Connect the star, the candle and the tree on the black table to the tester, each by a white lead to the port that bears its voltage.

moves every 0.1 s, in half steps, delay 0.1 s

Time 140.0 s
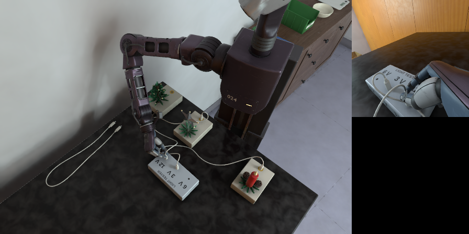C555 R492751374570565470462499408000t516534604i515548605m506537553r492536547l482535543e463679455

R502508500
R502504500t498514495i501484494
R502502500i502484494
R500500500
R500498500
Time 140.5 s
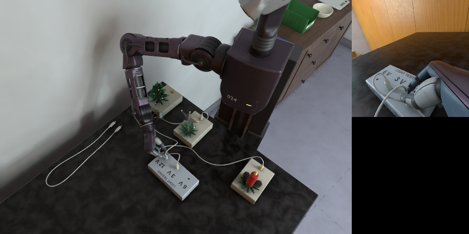C555 R492751374570565471462500408000t515534604i516547606m506537553r492536547l482535543e462678455

R502496498
R502496498t499512495i498487494
Rt500511496i498489495
Rt501512496i499488495
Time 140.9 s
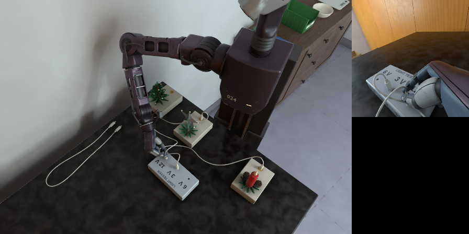C555 R493750374570565471462500408000t512534604i515546605m506537553r492536547l482535543e462678455

Rt502514495i502486494
Ri501485493
Rt502512495i500487494
Rt500501498i498496497m500499504r500500502l500500502
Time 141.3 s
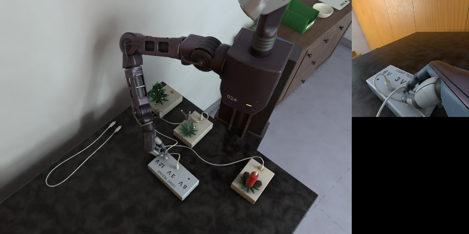C555 R493750374570565471462500408000t513534604i514546605m506537553r492536547l482535543e462678455

Rt500490500i499509500m500499507r500497505l501497504
Rt500486501i499513501m500499505r500499504l501498506
Rt500486501i499514501r500499503
Rt500492500i499508500m500500502r500500502l500500503
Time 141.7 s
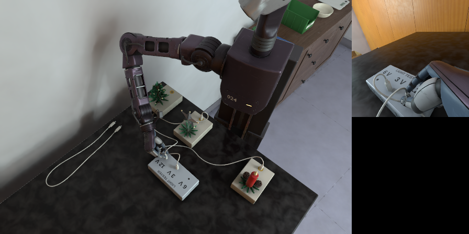C555 R492751374570565471462500408009t513524605i513555605m506536559r492534552l482533548e462677456

Rt500498500i500502500
Rm500500503r500500502
Ri500499500
Rr500500502
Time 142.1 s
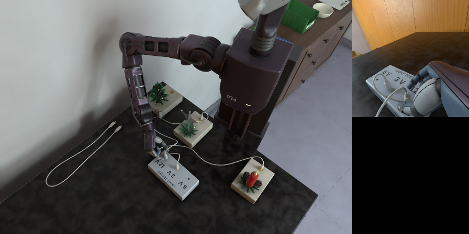C555 R492751374570565471461500408016t513520605i513559605m506536561r492534554l482533550e462677455

R498492500
R492480503
R486468505
R481462506
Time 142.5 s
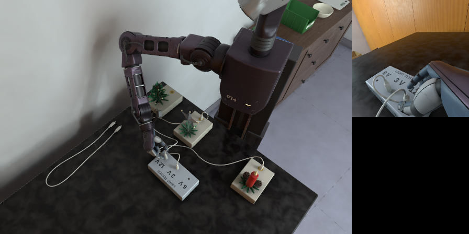C555 R491748375570565471461500408015t513520605i513559605m506536562r492534555l482533550e462674456

R483466506
hold
R500494500
hold
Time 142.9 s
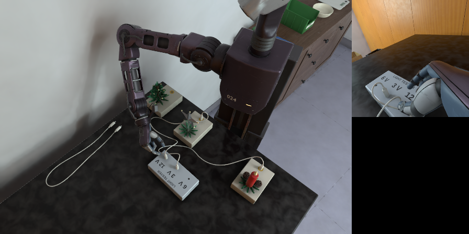C555 R488743376570565471461500408015t513520605i513559605m506536562r492534555l482533550e461669457

hold
R478490502504506502500
R451480507506514505500
R424474513509524507500
R410476516511528507500
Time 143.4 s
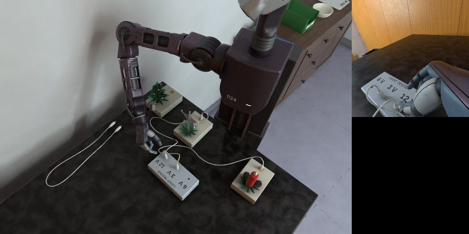C555 R479740377565568467453502412015t513520605i513559605m506536562r492534555l482533550e461662457

R402478517513532509500
R404480519513534509500
R408482521515534509500
R416484522515534509500
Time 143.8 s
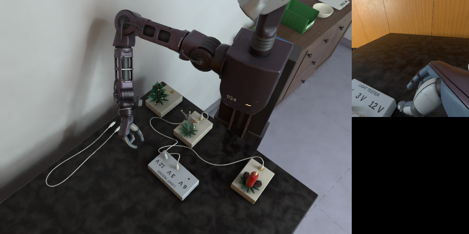C555 R459736382553575460434507425015t513520605i513559605m506536562r492534555l482533550e462652459

R424486523517534510500
R429488524515536507500
R437490524515536507500
R446492523515534507500
